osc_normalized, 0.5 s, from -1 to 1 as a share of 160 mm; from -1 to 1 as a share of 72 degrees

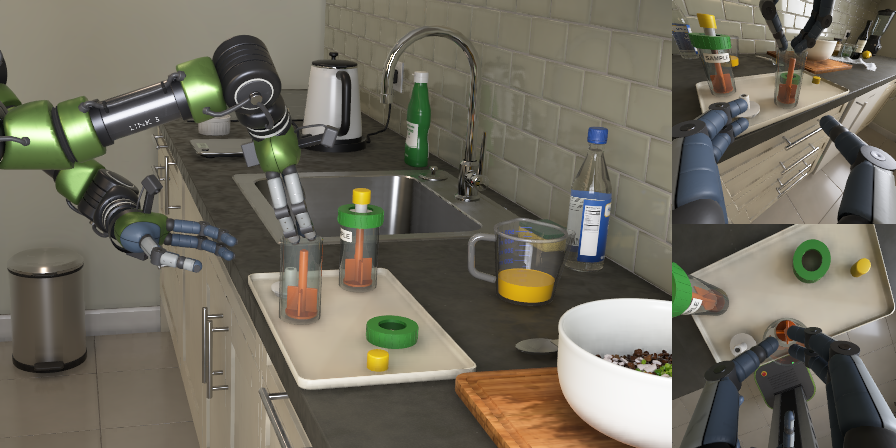R 492 -197 132, 29 -10 -95, -29 -96 2, 10, tips 0 -15 146, 12 12 147, -12 12 147. L 378 -108 70, 80 -58 -17, -58 -81 0, 80, tips 0 49 145, 12 -48 147, -12 -48 147. Camera 225 -1434 501, 24 93 -27, 97 -24 4

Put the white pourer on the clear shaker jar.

[-0.002, 0.007, 0.108, 0.006, -0.004, 0.007, 0.72, 0.000, -0.023, -0.001, 0.000, 0.033, -0.001, 0.000, 0.033, -0.001, 0.000, 0.000, 0.000, 0.000, 0.000, 0.000, -0.26, 0.000, 0.000, 0.000, 0.000, 0.000, 0.000, 0.000, 0.000, 0.000]
